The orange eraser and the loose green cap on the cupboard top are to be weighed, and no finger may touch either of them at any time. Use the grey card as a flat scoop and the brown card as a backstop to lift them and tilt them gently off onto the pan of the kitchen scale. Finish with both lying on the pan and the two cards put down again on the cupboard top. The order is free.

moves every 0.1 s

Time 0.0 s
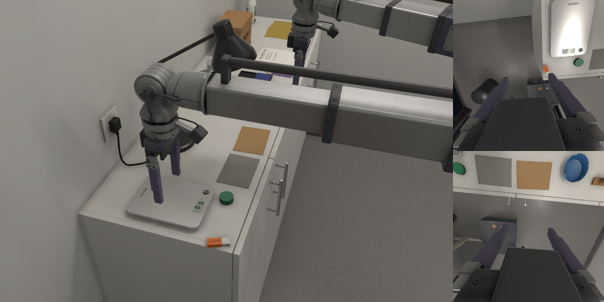C538 R556653533500600500530500595080e576590518 L472653416500600500530500595080e495590408

R501499499 L501499500
R499499498499501502500 L500499503499497502500
R496498496497503505500 L500498508498493506500
R492497493493506509500 L499497517498486512500
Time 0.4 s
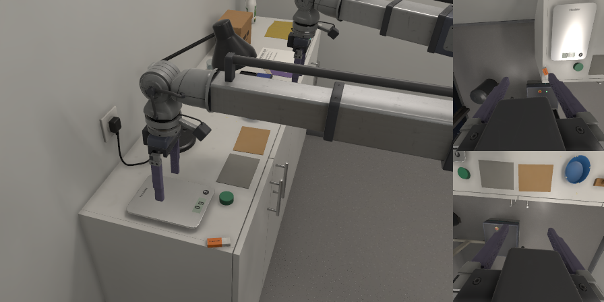C538 R555653532495600497532504594080e577590518 L471653418495600498523503597080e497590410

R488495490490509513500 L499494526499480519500
R485491490488511516500 L500489533501477524500
R485488490487512517500 L502484537504476526500
R484484491487512517500 L503480540509477526500
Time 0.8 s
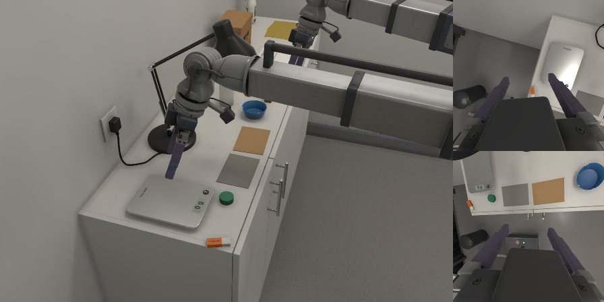C538 R549649528472594482543529585080e584590522 L471648432463593494488502599080e514590423

R484481493487512517500 L506476543513480526500
R485478495486512517500 L510471546517483526500
R486474497486512517500 L514467550521485526500
R487472499486512516500 L520464552524488523500
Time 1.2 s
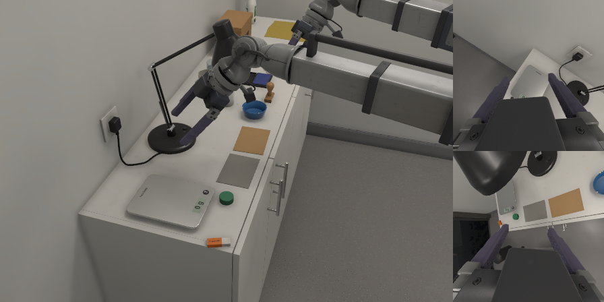C538 R542640527447580472547555569080e592590525 L476636452433574503470470590080e536590435

R488470501486513516500 L525462554527491521500
R490467503486513516500 L531461554530495519500
R492465505486512516500 L535461553530499515500
R494464507486512516500 L540462551530502512500
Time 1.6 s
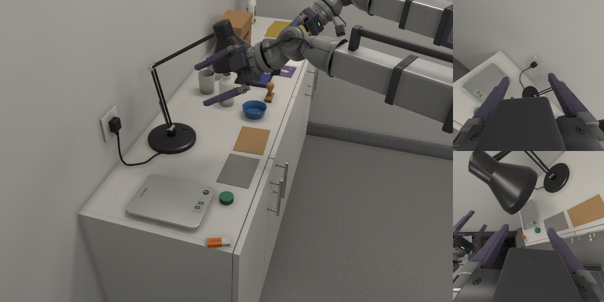C538 R538627528425559470542578547080e600590528 L489621475416549524478430567080e557590442

R496462510485512516500 L544463550530505509500
R498461512485512516500 L549465547530507506500
R500460514485512516500 L552466544529509504500
R503460515485512516500 L555469541527511501500
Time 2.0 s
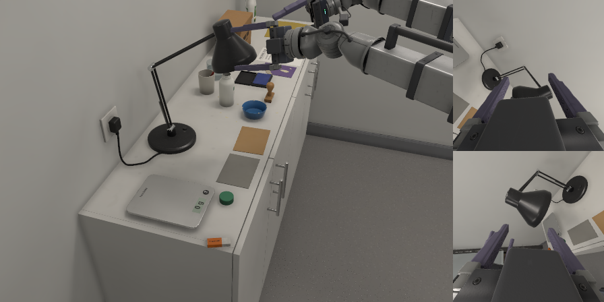C538 R538611534410534474529593522080e608590530 L510607495417527549490407534080e576590445

R505460517486511515500 L556471537525513499500
R506465515488509513500 L550476530521512498500
R505474511491506510500 L537483520514509498500
R503484506494504506500 L522490511508506499500
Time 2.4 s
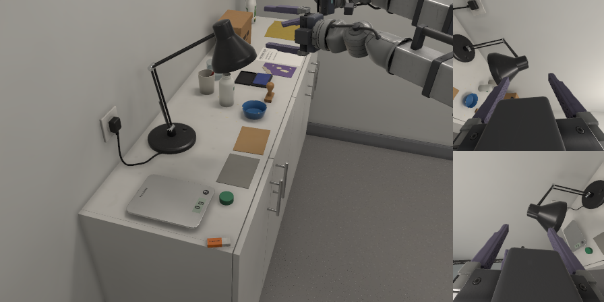C538 R540599540403515481514599504080e614590531 L529599507426514566491401511080e589590445

hold
R500497499 L501498500
hold
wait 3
R500499498 L499499498
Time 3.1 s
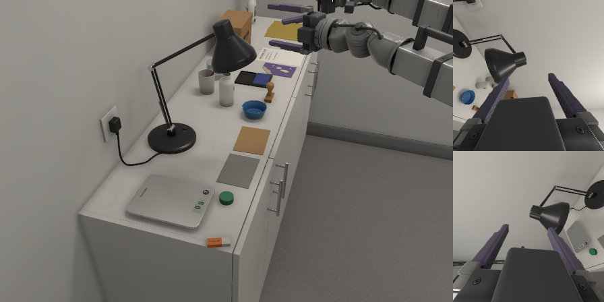C538 R541598541403513482513599502080e615590531 L530598507427513567491401510080e590590444

R499499497 L499499497
hold
hold
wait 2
R500502499e501503500 L500502499e500503500
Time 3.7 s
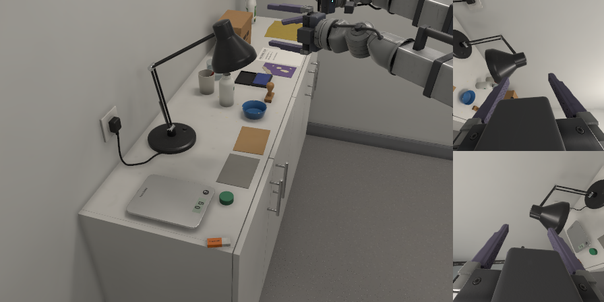C538 R540598540403513482513599502080e615590530 L530598507427513567491401510080e590590444

R500507499e500509500 L500507499e500509500
R500513499e500515500 L500514499e500515500
R500518499e500519500 L499519499e500519500
R500523499e500522500 L499524499e499522500
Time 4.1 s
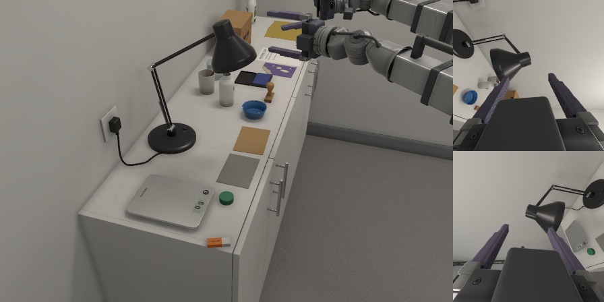C538 R540604540403513482513599502080e615595530 L530604507427514567490401510080e590595444

R500528499e500523500 L500528499501500500500e499523500
R500528499e500523500 L500527499e500523500
R500526499e500523500 L500526499e500523500
R500524499500500502500e500523500 L500524499e500523500
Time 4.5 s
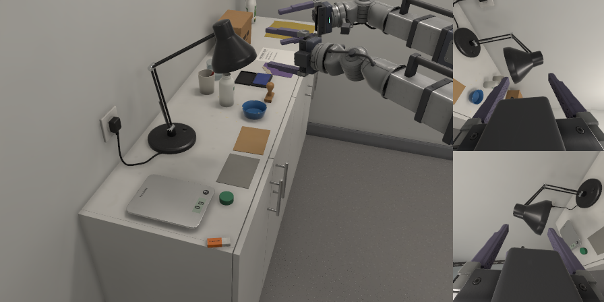C538 R540615540403515482515599503080e615605530 L530615507427515567489401510080e589605444

R500523499e500523500 L500524499e500523500
R500524499e500523500 L500525499e500523500
R500524499e500523500 L500525499e500523500
R499524499e500523500 L500524499e500523500
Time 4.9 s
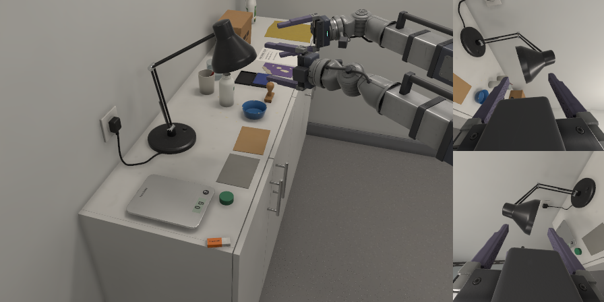C538 R540625540403515482515599503080e615615530 L530625507427515567489401510080e589615444

R499525499e500523500 L500525499e500523500
R500524499e500523500 L500524499e500523500
R500524499e500523499 L500524499e500523500
R500524499e500523500 L500525499e500523500
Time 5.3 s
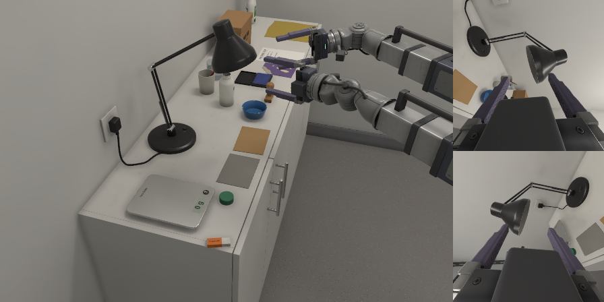C538 R540635540403515482515599503080e615625531 L530635507427515567489401510080e589625444

R500524499e500523500 L500525499e500523500
R500524499e500523500 L500524499e500523500
R500523499e500523500 L500523499e500523500
R500519499e500523500 L500520499e500523500
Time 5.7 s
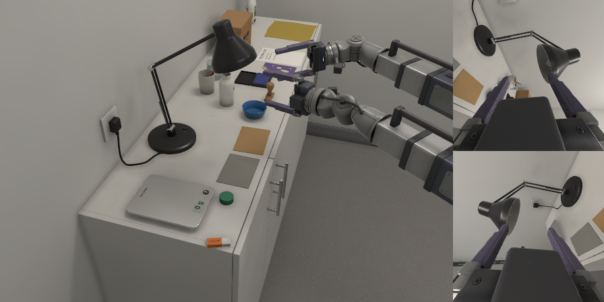C538 R540645540403515482514599503080e615635531 L530644507427514567489401510080e589635444

R500513499e500518500 L500514499e500518500
R500507499e500509500 L500507499e500509500
hold
hold
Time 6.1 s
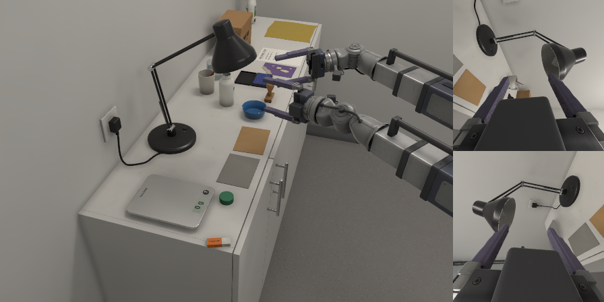C538 R540649540403513482513599502080e615640531 L530648507427513567490401509080e590640444

hold
hold
R500500499 L499500499
R500504499e500505500 L499504499e500505500
R500509499e500511500 L500510499e500511500
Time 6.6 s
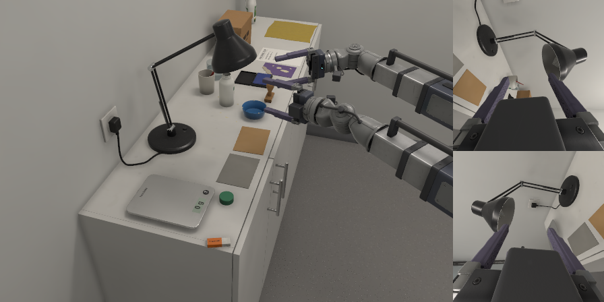C538 R540650540403513482513599502080e615641531 L530650507427513567490401509080e589641444

R500515499e500517500 L500516499e500517500
R500520499e500520500 L500520499e500520500
R500525499e499523500 L500525499e500523500
R499529499e499523500 L500529499e499523501
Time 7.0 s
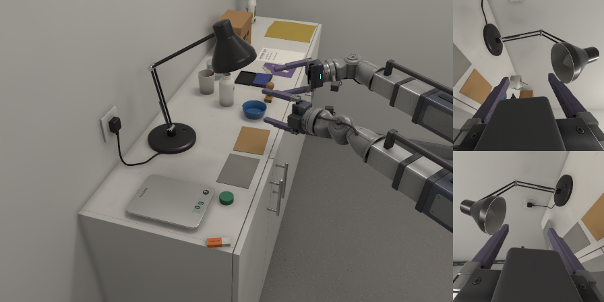C538 R540659540403514482514599503080e615649530 L530659507427514567490401509080e589649444

R499528499e499523500 L500528499e499523501
R500525499e500523500 L500525499e500523500
R500525499e500523500 L500525499e500523500
R500524499e500523500 L500525499e500523500
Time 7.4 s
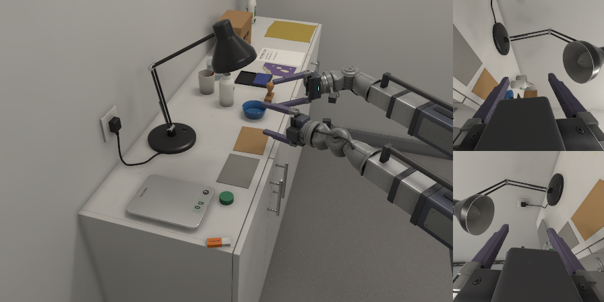C538 R540670540403515482515599503080e615659530 L530670507427515567489401510080e589659444

R500524499e500523500 L500524499e500523500
R500523499e500523500 L500524499e500523500
R500524499e500523500 L500525499e500523500
R500524499e500523500 L500525500e500523500
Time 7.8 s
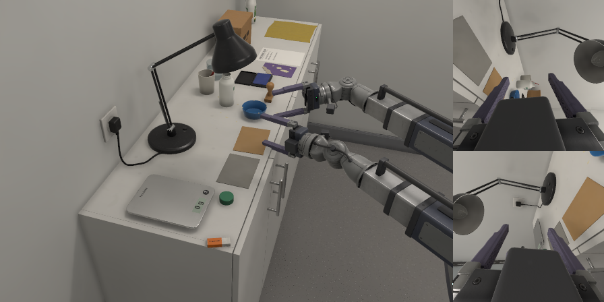C538 R540680540403515482515599503080e615669530 L530680507427515567489401510080e589669444

R500524499e500523500 L499524500e500523501
R500524499e500523500 L500524499e500523500
R500525500e500523500 L500525499e500523500
R500524500e500523500 L500524499e500523500
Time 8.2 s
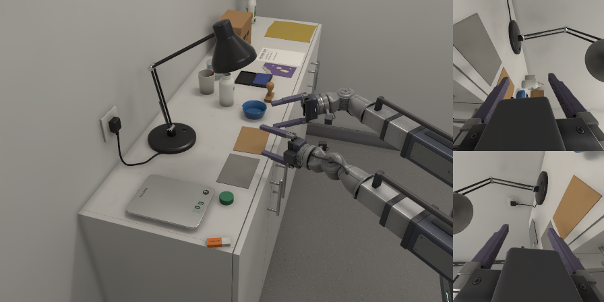C538 R540690540403515482515599503080e615679530 L530689507427515567489401510080e589679444

R500524499e500523500 L500524499e500523500
R500521499e500523499 L500522499e500523500
R500517499e500522500 L500518499e500522500
R500511499e500515500 L500512499e500515500
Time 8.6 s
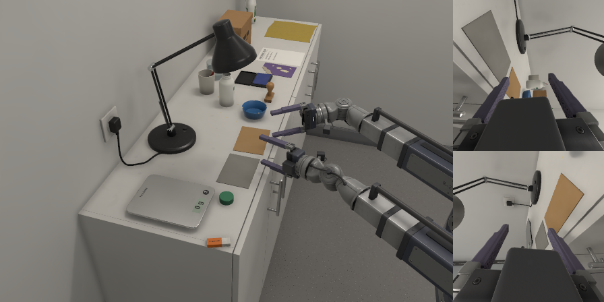C538 R540698540403513482513599502080e615689530 L530698507427513567490401509080e589689444

R500505499
hold
hold
hold
R492500502 L491501501
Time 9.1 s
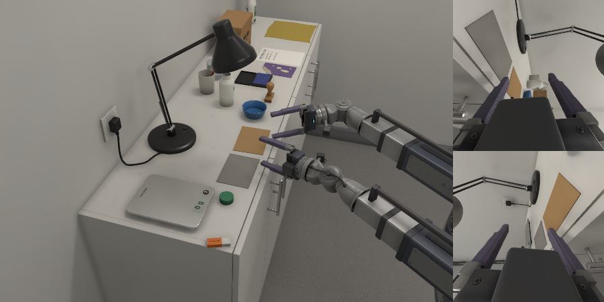C538 R540699540403513482513599502080e615690530 L530699507427513567490401509080e590690444

R482501506500500499500 L482502504499500499500
R469503511500500498500 L468504507
R461504513501500497500 L460504508498500498500
R459506512501499497500 L459506510498500497500
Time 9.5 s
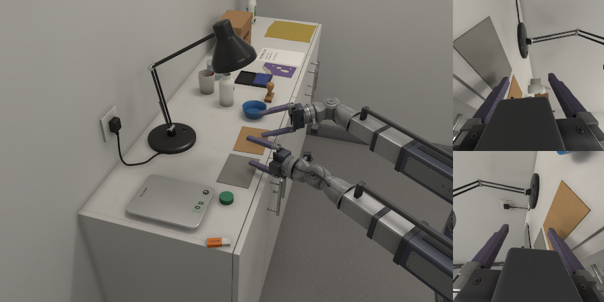C538 R529700544403515482515599503080e605691535 L518700509427515567489401511080e579691448

R463507509501500496500 L464507510497500497500
R474508504501500495500 L476509509497500496500
R484510499501500495500 L487510507496500496500
R493508498501500495500 L496508504497500497500
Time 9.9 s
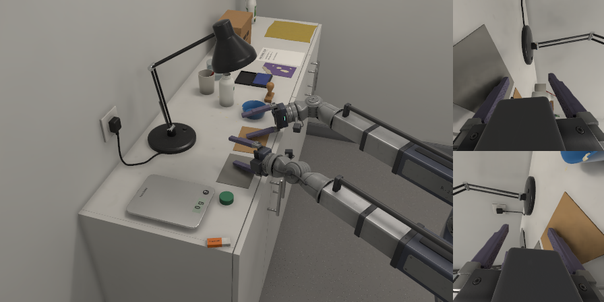C538 R517704547404522481521598504080e593691539 L507704514429522566484402515080e568691453

R498505498 L499505501498500498500
R499503498501500498500
hold
hold
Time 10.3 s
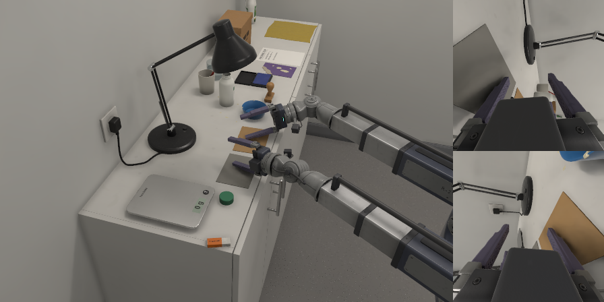C538 R517705546405524482523597505078e592690539 L507705514429523566483403516078e567690454

R504502497 L504503498
R511502496 L511503497
R520502493 L520502494
R527502492 L527503492
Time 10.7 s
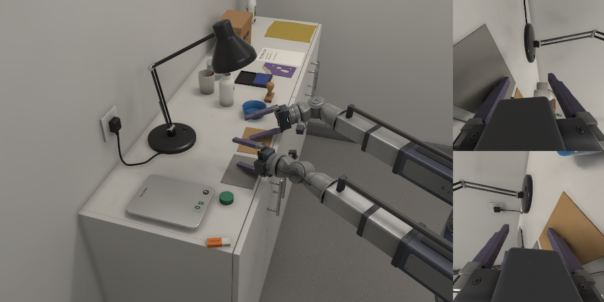C538 R522705545404523482523597505078e596690537 L512705513429523566483403516078e571690453

R531503491 L530503491499499498500
R530503492 L530503491
R524503493 L524503493499500498500
R517502495 L517502495
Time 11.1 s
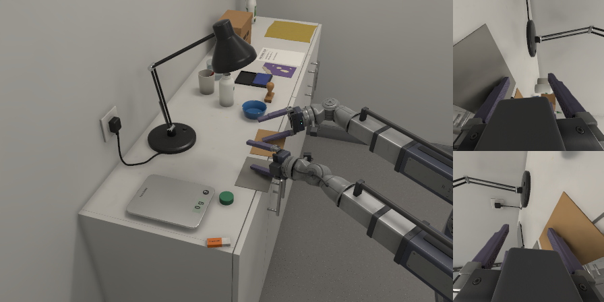C538 R532705542404523482523597505078e606691533 L522705510428523566483403516078e581691449

R510496498499500501500 L510496496501500501500
R507491499499500504500 L507490497503500503500
R510491498499500504500 L510491496
R516495495 L516495494502500501500
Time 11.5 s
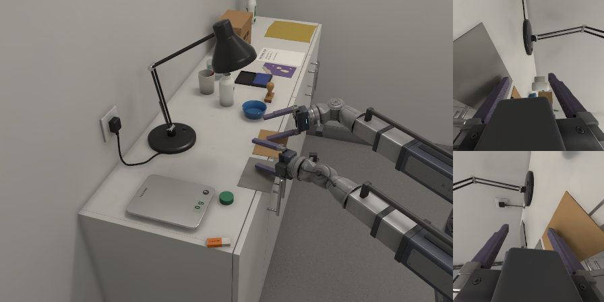C538 R536702541404519482519598504080e610690532 L526703508428520566486402513080e585690447

R526497492 L527497491
R535498489 L536498488
R539499488 L540500486501500499500
R536502489499500499500 L536503487501499497500
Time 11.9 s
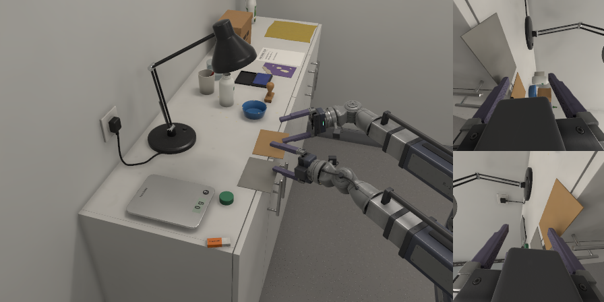C538 R551702537404519482519598503080e622690528 L541702504428520566485402512080e597690442

R527510493495501495500 L524510490501499493500
R516517497493502491500 L513516493501498489500
R506518500493502490500 L503518496501498488500
R500514501494502491500 L500514498500498490500
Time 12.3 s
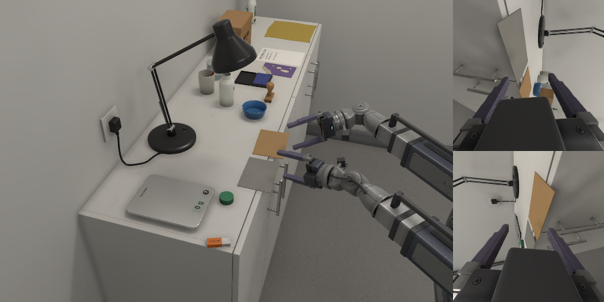C538 R557709537406528482530595494080e628691525 L546709501429529565471405510080e602691439

R499508501 L498508499500499494500
R499502500499500498500
hold
hold
R496499500 L496499501
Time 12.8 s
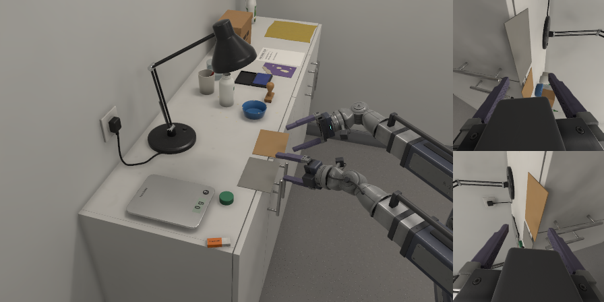C538 R556710537407531482533594491080e627690526 L545710501430531564468406510080e602690439

R491499501 L491499502
R484499503 L485499504
R481499505500501500500 L482498505
R483499504 L483498504
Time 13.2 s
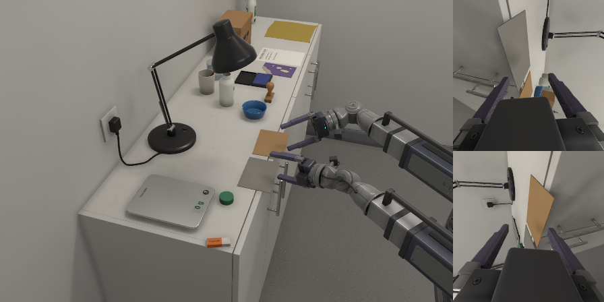C538 R551710538407531482533594491080e622690528 L540710503430531564468406510080e597690442

R488499502 L487498502
R494498501 L494499501
hold
hold
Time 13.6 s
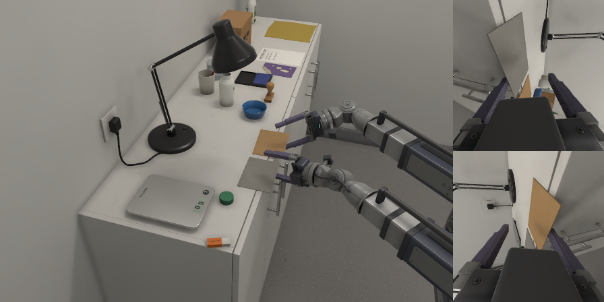C538 R548710539407531482533594491080e619690529 L537710504430531564468406510080e594690443

R500499499501500500460 L500498499500501500460
R500499499501500500460 L500499499500501500460
R499499499500500500460 L500499499500500500460
R500499499500500500460
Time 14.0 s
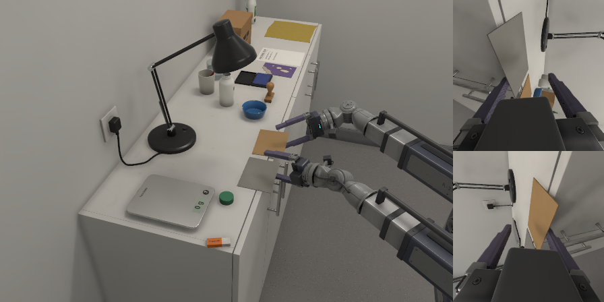C538 R547710539406531483533594492065e619690529 L537710504430531565468406510080e594690442

R500499499500500500460
R500499499500500500460 L499499499500500499460
R500499500500500500460 L499499499500500499460
R500499500500500500462 L500499499500500500460
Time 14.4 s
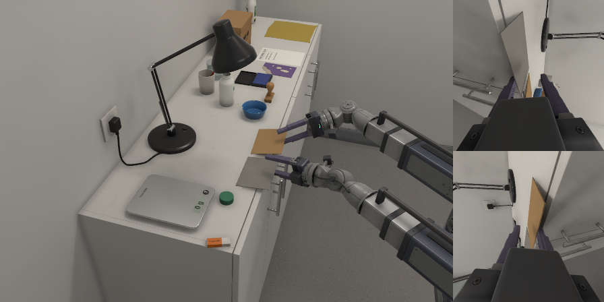C538 R547710539406531483533594492029e619690529 L536710504430531565468406510044e594690442

L500498499500500500460
L500499499500500500465
hold
L500499500
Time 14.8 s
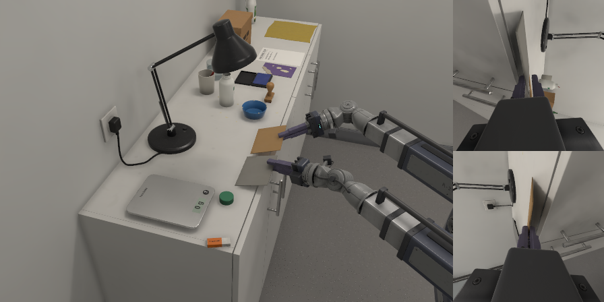C538 R548710539406531483533594492001e619690529 L537710504430531565468406510008e594690442

hold
hold
hold
L500499499
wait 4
L500499500
hold
hold
hold
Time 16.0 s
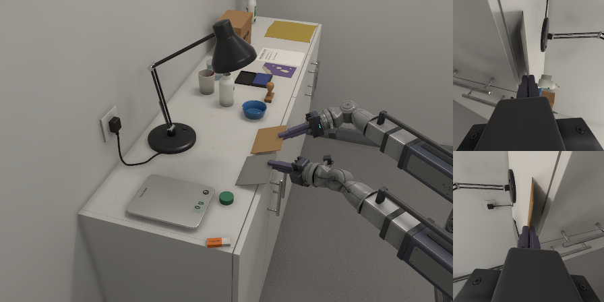C538 R548710539406531483533594492001e619690529 L537710504430531565468406510001e594690443

R498493499501500503500 L498493500501500503500
R496487500502500506500 L496487499502500506500
R496484500502500507500 L495484495502502507500
R496485501502500506500 L495484490502503507500
